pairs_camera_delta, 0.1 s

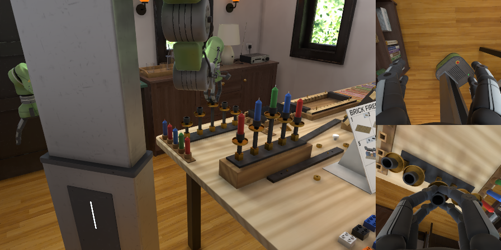R 124 -127 1337, 2 92 39, -53 34 -77, 0, tips 19 -7 146, 18 7 145, -18 7 146, -18 -9 145. L -613 46 1113, 2 92 39, 89 -20 42, 126, tips 18 74 147, 18 -74 147, -18 -74 147, -18 74 147. Base. Camera 599, -2 -92 -40

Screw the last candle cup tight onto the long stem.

R: position x=+0 y=-1 z=+0 rotation rx=+0.5 ry=+25.7 rz=+11.2 thumb thumb_x=-1 thumb_y=+9 thumb_z=-4 index index_x=+0 index_y=-13 index_z=-6 middle middle_x=+0 middle_y=-15 middle_z=-7 ring ring_x=+0 ring_y=+13 ring_z=-6 | L: position x=+0 y=+0 z=+0 | base forward=+0 left=+0 turn_left=+0.0
